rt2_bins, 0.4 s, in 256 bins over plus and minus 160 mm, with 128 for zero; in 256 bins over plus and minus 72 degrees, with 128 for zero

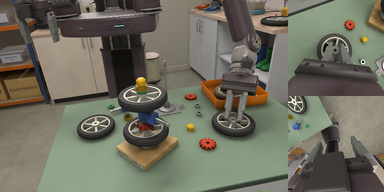R 349 -155 261, 0 0 -100, 0 -100 0, 94. L 499 463 38, 60 -23 -76, -36 -93 0, 23. Camera 1057 308 394, -88 -16 -45, -13 99 -9

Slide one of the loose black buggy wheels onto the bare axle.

0 128 128 128 128 128 128 0 125 122 174 128 127 129 227
